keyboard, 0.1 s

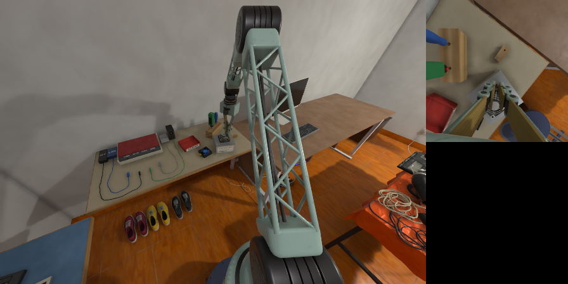R 118 657 937, 0 100 0, 82 0 -57, 11. Camera 796, 0 64 77, 100 0 0

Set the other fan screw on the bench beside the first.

> x11
